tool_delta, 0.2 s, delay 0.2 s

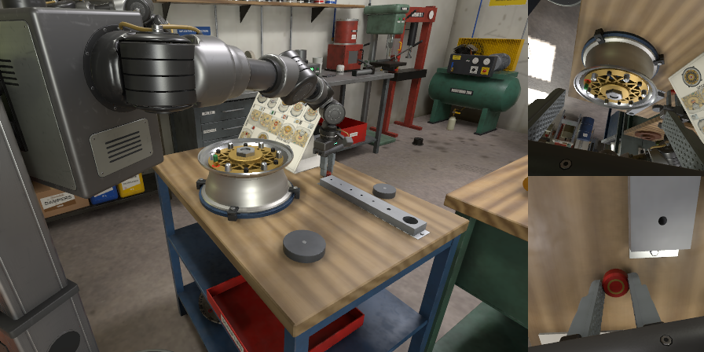R 214 457 998, 0 100 0, -73 0 -69, 28. L -269 171 1072, 44 77 -46, 72 0 69, 110. Base. Camera 477, 0 43 90, 100 1 0

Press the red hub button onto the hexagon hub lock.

R499503481500500500472 L500500500 B500500500
